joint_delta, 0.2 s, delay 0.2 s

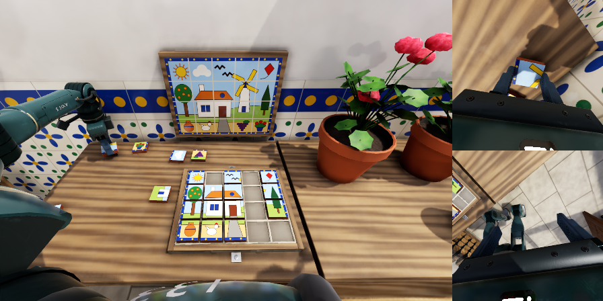R joints -9 117 32 129 -55 89 -132, 303 -286 1081, 0 0 -100, 0 -100 0, 110. L joints 68 67 -72 47 -95 82 119, 450 633 837, 0 0 -100, 64 77 0, 51. Torso joints 361. Base. Head 22 41. Camera 107 31 1296, 70 28 -66, 37 -93 0

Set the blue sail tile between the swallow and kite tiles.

L518537503684487542391492 B500500500
